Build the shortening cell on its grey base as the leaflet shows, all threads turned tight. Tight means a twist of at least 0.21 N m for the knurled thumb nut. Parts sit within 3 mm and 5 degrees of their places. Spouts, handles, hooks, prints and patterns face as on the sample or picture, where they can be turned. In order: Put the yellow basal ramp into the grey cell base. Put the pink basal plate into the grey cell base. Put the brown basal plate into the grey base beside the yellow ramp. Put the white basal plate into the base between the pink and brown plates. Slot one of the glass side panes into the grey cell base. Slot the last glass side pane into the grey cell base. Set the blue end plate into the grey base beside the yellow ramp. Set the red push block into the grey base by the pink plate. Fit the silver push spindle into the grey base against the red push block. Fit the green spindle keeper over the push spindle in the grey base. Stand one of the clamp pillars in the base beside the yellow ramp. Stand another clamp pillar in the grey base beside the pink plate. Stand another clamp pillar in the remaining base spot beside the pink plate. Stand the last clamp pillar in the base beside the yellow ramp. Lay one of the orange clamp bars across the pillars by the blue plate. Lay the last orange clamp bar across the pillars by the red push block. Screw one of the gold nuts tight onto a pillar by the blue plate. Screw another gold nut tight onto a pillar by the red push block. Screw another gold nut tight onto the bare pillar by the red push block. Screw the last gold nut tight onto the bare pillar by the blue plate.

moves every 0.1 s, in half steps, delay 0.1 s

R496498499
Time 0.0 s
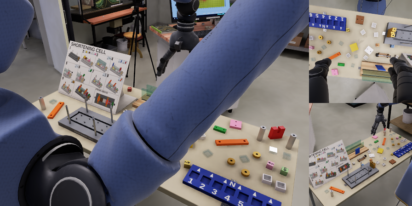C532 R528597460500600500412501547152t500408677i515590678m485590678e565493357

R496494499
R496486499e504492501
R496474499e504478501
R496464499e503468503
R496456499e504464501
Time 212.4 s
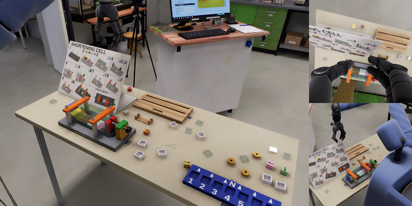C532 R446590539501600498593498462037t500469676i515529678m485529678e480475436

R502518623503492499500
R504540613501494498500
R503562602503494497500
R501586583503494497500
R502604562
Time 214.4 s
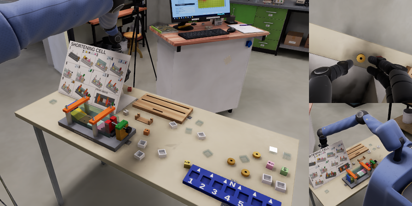C532 R447663580502600499595498470037t500469676i515529678m485529678e457527481

R496516499
R496532499e495550509
R496540499e500562506
R500540500e496554507
R498532499
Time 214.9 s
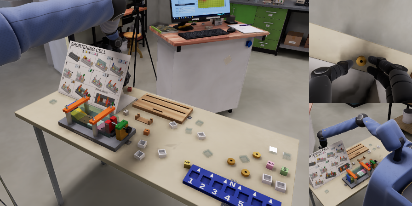C532 R447671580502600499595498470037t500469676i515529678m485529678e458535481

R496524499
R498508499
hold
Rt500500501
hold
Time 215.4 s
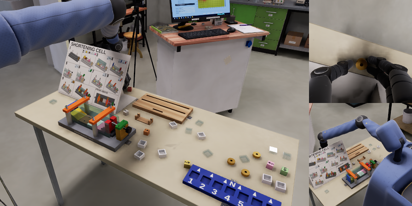C532 R447675580502600499595498470037t500470676i515529678m485529678e457539482

Rt500503501i500496500m500496500
R498504499t500510500i500490500m500490500
Rt500505499i500496499m500497499
Rt500510497i500493498m500493498
Rt500514496i500490497m500490497
Rm500491498
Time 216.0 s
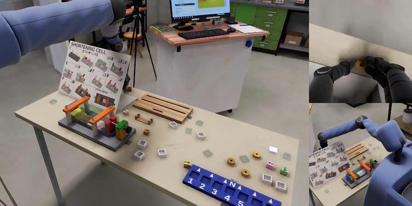C532 R447675580501600499595498470022t500477675i515521677m485522677e457539482

Rt500510497m500492498
R499502496t500510497m500491498
hold
hold
R499492497
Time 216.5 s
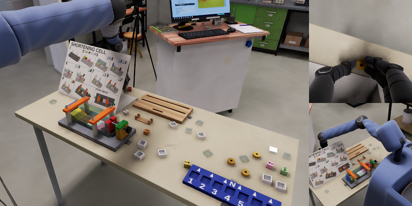C532 R447675580502600499595498470019t500478676i515519677m485520677e458539482

R497476497
R497446497
R497418497
R497394497
R499382497
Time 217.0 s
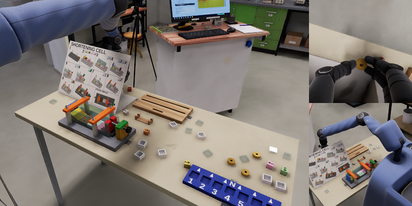C532 R447662580502600500595498470019t500479676i515520677m485521678e459532480

R498374499
R496372499
R494368498498498499500
R495370496
R493372489498496499500
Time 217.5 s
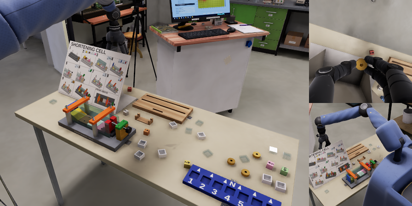C532 R447631580503600500596497471019t500479676i515520677m485521678e460511475

R490374480498494499500
R482384466500490500500
R474400451499484502500e498416461
R467426430497476501500e505418453
R460452414498470499500e523440446
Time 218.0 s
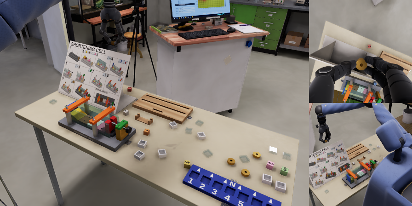C532 R443598571503600500598497481019t500479676i515520677m485521678e460488465

R454480400498464499500e539462441
R449494390497460501500e544472439
R446500386497460501500e542478438
R445506384497460501500e539482441
R445516384497460501500e536488449
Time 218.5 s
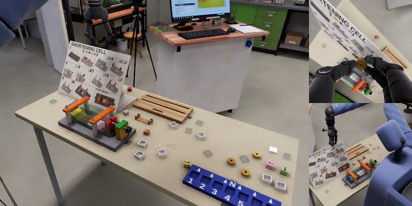C532 R431594542503600501599496516019t500479676i515520677m485521678e471475447

R445526388497460501500e540504459
R449548396497462501500e544528471
R456566407497466501500
R463586422497472501500
R469600437497478501500
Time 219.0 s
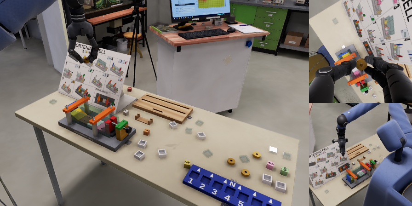C532 R418607514503600502587496549019t500479676i515520677m485521678e481476437

R475608456497484501500
R483606471499490502500e515566530
R489594482499494502500
R495576490
R495546496
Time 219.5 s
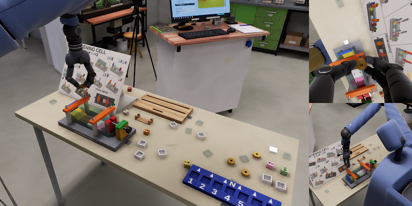C532 R414633505502600501581498558019t500479676i515520677m485521678e484492444

R497524497m500490497
R497508497
hold
hold
hold
R497504501
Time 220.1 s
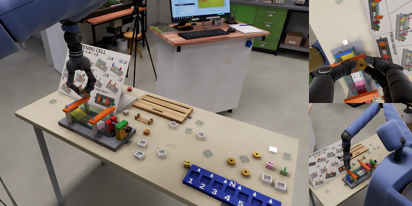C532 R414640504502600501581498558019t500479676i515520677m485520678e485498446

R497510501499500497500
R497510501
R496508501
R496508499
R497506497
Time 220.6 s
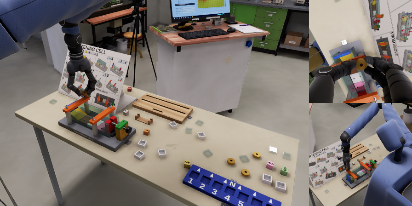C532 R414643505503600500581498558019t500479676i515520677m485520678e484499448

R498502499
hold
hold
hold
R496502499
R496508499
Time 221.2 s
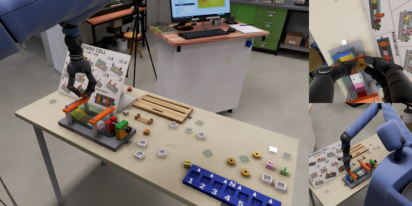C532 R414644505503600500581498558019t500478676i515519677m485520678e484500449

R496508499
R498504499500504500500
R497502501500526500500e504510499
R497502501500554500500
R497500501500574500500e509520499
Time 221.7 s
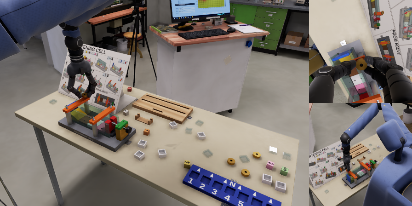C532 R414646505503600500586498551019t500479676i515519677m485520678e485502449

R497500501500590500500
R497502501500596500500
R499500502500596500500e512526496
R499500502500596500500
R500502500500596500500
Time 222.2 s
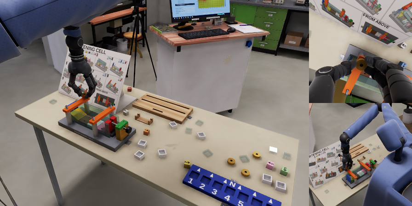C532 R414646505502600498596498473019t500478676i515519677m485520678e487507449

R500500500500596500500e516526491
R500500500501596498500
R500500500501596498500
R500500500500596500500e514526490
R501500498500598500500
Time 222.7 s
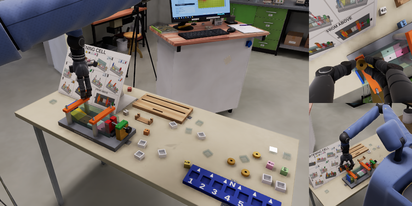C532 R414646505501600498539498408019t500479676i515519677m485520678e490513447

R501500498500596500500i500494499m500490496
R499500497500594500500e515524488
R499500497500594500500
R499500497501596498500
R499500497501596498500e511524491
